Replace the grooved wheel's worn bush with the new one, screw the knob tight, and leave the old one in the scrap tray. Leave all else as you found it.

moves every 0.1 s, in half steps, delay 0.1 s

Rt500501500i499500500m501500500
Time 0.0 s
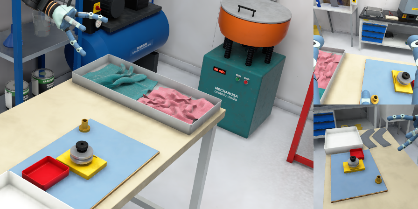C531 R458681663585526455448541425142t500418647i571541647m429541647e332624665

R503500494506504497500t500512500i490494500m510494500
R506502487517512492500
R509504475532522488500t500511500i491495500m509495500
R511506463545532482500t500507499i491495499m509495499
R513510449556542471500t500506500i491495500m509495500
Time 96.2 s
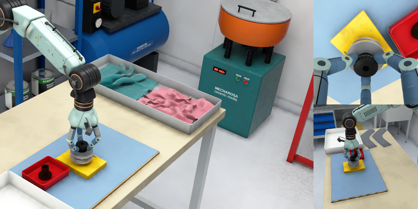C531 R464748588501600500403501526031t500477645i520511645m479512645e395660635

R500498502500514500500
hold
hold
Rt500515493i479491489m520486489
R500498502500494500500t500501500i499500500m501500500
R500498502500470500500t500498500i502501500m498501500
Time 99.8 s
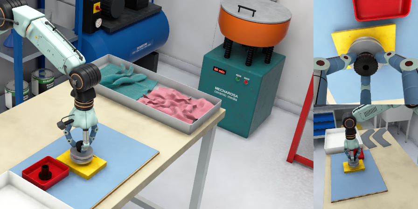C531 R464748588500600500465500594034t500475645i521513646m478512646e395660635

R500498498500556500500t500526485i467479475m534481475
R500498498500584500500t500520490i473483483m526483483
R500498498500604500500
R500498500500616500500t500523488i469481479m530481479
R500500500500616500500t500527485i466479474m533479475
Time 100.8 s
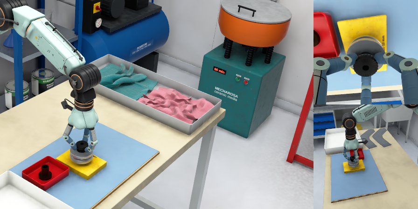C531 R464748588500600500597500524031t500477644i520512645m481512645e395660635

R500502500500614500500
R500502500500614500500
R500502500500616500500
R500504500500616500500
R500504500500612500500
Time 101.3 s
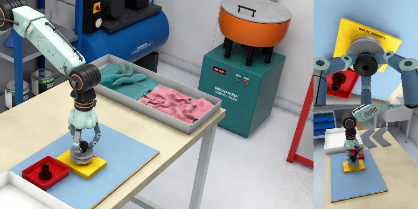C531 R464748588500600500566500425031t500477644i520512645m481512645e395660635

R500504500500590500500
R500504500500568500500
R500504500500558500500
R502506500500556500500
R502506500500556500500i465478472m533476473
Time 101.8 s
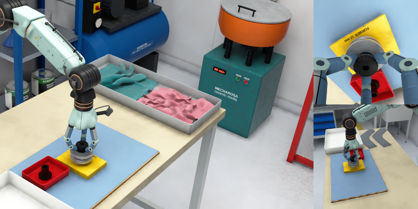C531 R464748588500600500492500400031t500477644i521512645m481513645e395660635

R502506500500558500500
R502506500500556500500
R504506501500552500500i462482472m529474474
R504506499500534500500
R504506499500514500500i460484472m527472475
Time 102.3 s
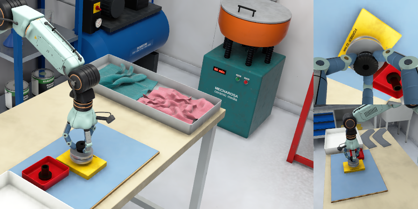C531 R463749589501600500445500417031t500476644i524508645m484515644e395660635

hold
Ri460485472m526470475
R504506499500504500500
R504506499500518500500i459486472m525469474
R504506499500532500500
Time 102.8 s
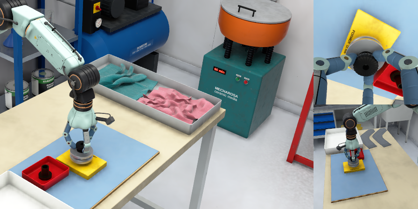C531 R463749589501600500439501421031t500476645i524508645m485515644e395660635

R504506499500526500500t501528484i459488472m524467474
Rt501528484i458490472m523465474
hold
Rt501529484i457492473m522463474
Rt501522489i465491479m520470480
R504502499t500508497i488497496m508491496
R504500499t500499500i501500500m499500500
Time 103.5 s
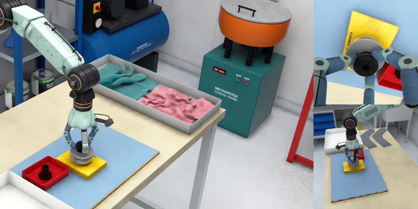C531 R463749589501600500430501429032t500475645i524506644m486517644e395659635

Rt500497500i502502500m497501500
R504498497t500499500i500501500m499499500
R502484498t500499500i501501500m499499500
R500464500t500490501i508507501m489503501
R496442503496500497500t500476501i516514502m476509501
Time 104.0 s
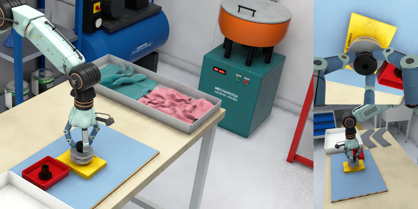C531 R464746588501600500428501430039t500472645i526507645m483520645e395659636

R493432505493500491500t500481501i514515502m473506501
R484436512488500482500m483503501
R478446515483500476500i504506500m494499500
R476456517481500473500
R476464517482500471500
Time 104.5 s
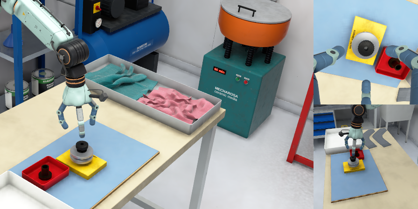C531 R461730591516598489429504430080t500452646i541523647m458525646e384646643

R476468517480500471500m500499500
R474470517480500471500
R473472519480500471500
R476470517480500471500
R478472515481500473500
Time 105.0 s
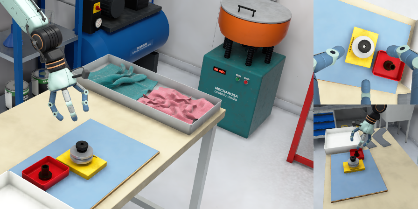C531 R455721595542586472431510429080t500452646i541523647m458524646e366631657

R480478514485500476500
R489488509492500487500
hold
R502500498
R500500498500500500500
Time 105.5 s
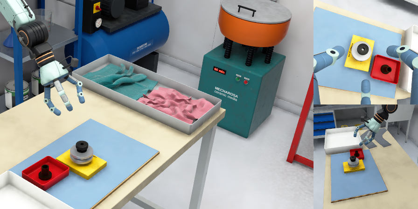C531 R452717597553577464432513428080t500452646i541523647m458524646e356627664

hold
hold
hold
hold
hold
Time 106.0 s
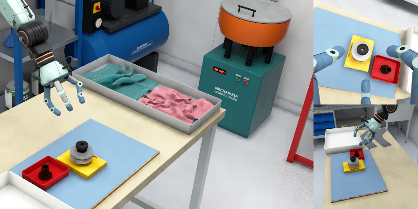C531 R452717597553577464432513428080t500452646i541523647m458524646e356627664

hold
hold
hold
hold
hold
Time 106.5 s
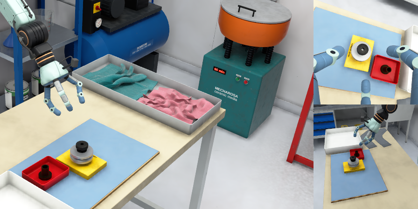C531 R452717597553577464432513428080t500452646i541523647m458524646e356627664

done
